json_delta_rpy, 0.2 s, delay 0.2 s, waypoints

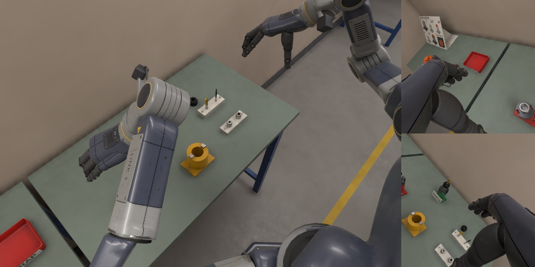R 466 -172 463, 4 13 -99, 89 44 9, 96, tips 15 -12 123, 21 106 124, 4 106 125, -13 107 122, -28 104 102. L 508 285 427, 14 -5 -99, -50 -87 -2, 96, tips 15 12 123, 21 -106 124, 4 -106 125, -13 -107 122, -28 -104 102. Base. Camera 153 360 962, 42 -39 -82, -69 -72 -1

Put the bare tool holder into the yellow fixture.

{"right": {"position": {"x": -1.5, "y": 1.4, "z": 0.1}, "rotation": {"roll": 0.0, "pitch": -0.2, "yaw": 0.0}}, "left": {"position": {"x": -1.4, "y": 1.1, "z": 0.4}, "rotation": {"roll": -0.1, "pitch": -0.1, "yaw": 0.0}}, "base": {"forward": 77.0, "left": 4.6, "turn_left": 1.7}}
